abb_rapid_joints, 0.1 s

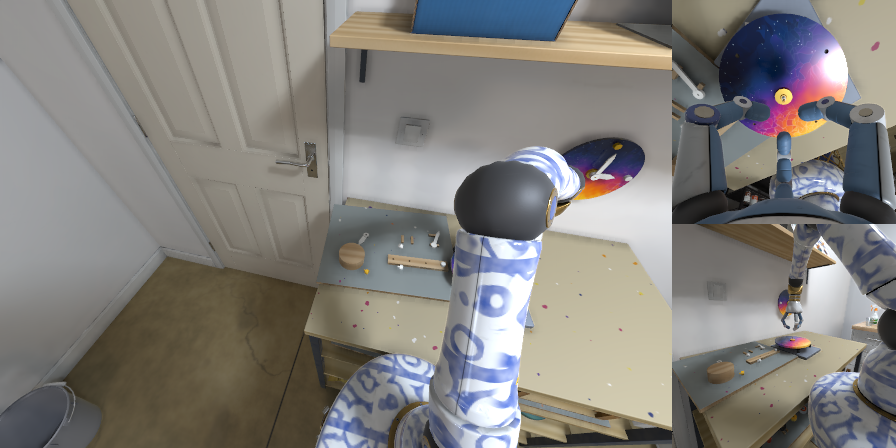R joints -19 35 -53 97 30 63 113, 502 -153 121, 0 -1 -100, -91 -41 0, 35, tips 0 -25 132, 22 13 132, -22 12 133. Torso joints 523. Base. Camera 17 171 686, 65 17 -74, 25 -97 0
MoveAbsJ [-19.4,34.5,-53.0,97.4,29.8,63.2,113.0], vmax, fine, tool0;
g_MoveTo 34.7;
Set_thumb [0.0,-25.3,132.4];
Set_index [22.4,12.8,132.4];
Set_middle [-21.5,12.5,132.5];
Set_torso [523.1];
Set_base [0.0,0.0,0.0];

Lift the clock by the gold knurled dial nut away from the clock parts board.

MoveAbsJ [-18.1,36.1,-51.4,98.8,31.6,60.8,111.6], vmax, fine, tool0;
g_MoveTo 34.5;
Set_index [22.5,13.0,132.3];
Set_middle [-21.7,12.5,132.5];
